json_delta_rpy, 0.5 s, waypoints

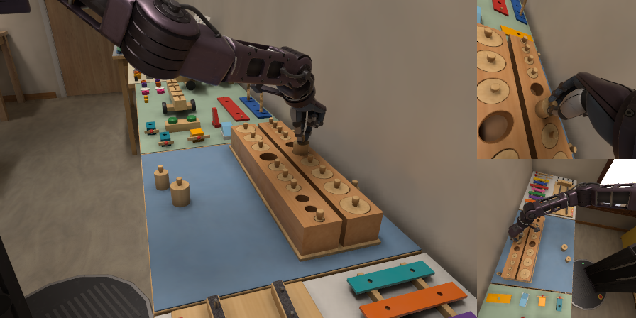R 510 -417 108, 1 -2 -100, 98 18 1, 5, tips 12 30 105, 20 47 105, 5 48 106, -8 35 48, -18 35 43. Base. Camera -116 -827 423, 64 62 -45, 70 -72 -1

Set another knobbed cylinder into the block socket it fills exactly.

{"arm": {"position": {"x": 0.3, "y": 0.0, "z": -12.2}, "grip": 0.00, "thumb": {"thumb_x": 1.0, "thumb_y": 10.0, "thumb_z": -3.0}, "index": {"index_x": -0.9, "index_y": -3.7, "index_z": -1.4}, "middle": {"middle_x": 0.1, "middle_y": -4.7, "middle_z": -2.2}, "ring": {"ring_x": 0.0, "ring_y": 1.0, "ring_z": -1.0}, "little": {"little_x": 0.5, "little_y": -0.7, "little_z": 0.9}}, "base": {"forward": 0.4, "left": 0.7, "turn_left": 0.0}}
